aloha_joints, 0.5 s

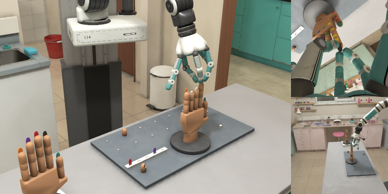R joints -20 28 104 14 30 -13, 621 241 251, 26 22 -94, 88 34 32, 14, tips 0 -15 147, 107 -35 134, 9 12 146, -9 12 147, -109 -36 133. Torso joints 792. Base. Camera 1578 -270 685, -86 29 -43, 32 95 1
[-0.355, 0.494, 1.814, 0.245, 0.518, -0.230, 0.09, 0.000, -0.015, 0.147, 0.107, -0.035, 0.134, 0.009, 0.012, 0.146, -0.009, 0.012, 0.147, -0.109, -0.036, 0.133, 0.792, 0.000, 0.000, 0.000]

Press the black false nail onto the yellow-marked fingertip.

[-0.395, 0.608, 1.547, 0.034, 0.906, 0.016, 0.08, 0.000, -0.015, 0.146, 0.113, -0.037, 0.129, 0.009, 0.012, 0.146, -0.008, 0.011, 0.147, -0.113, -0.037, 0.128, 0.792, 0.000, 0.000, 0.000]
